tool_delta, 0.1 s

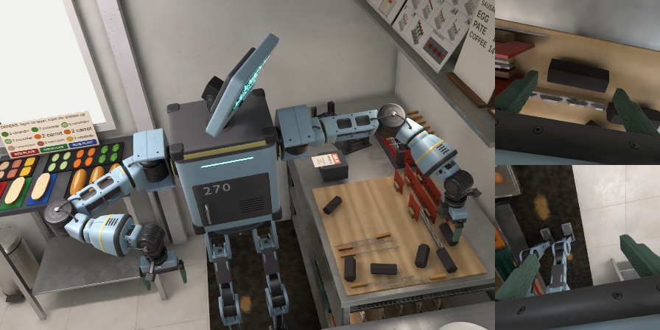R -414 1203 975, 0 100 0, -99 0 -14, 110. L 580 1271 1182, 1 100 1, 6 1 -100, 102. Base. Camera 1337, -7 61 79, 99 12 0

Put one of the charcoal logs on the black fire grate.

R500500500 L500500521500500499500 B500500500
